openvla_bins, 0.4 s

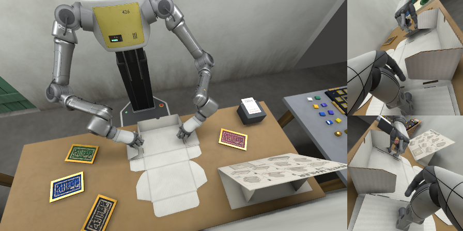R -204 157 904, 21 57 79, 96 4 -29, 15, tips 16 29 122, 18 74 123, 7 47 80, -11 44 72. L 60 116 957, -16 65 74, 76 -40 51, 16, tips 16 -28 123, 18 -74 124, 7 -47 80, -11 -44 72. Base. Camera 877, 0 -55 -83

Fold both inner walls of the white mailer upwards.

90 122 99 128 128 128 41 128 128 128 128 128 128 128 128 128 128 128 128 152 104 103 128 128 128 44 129 129 129 128 128 128 128 128 128 128 128 128 128 128 128
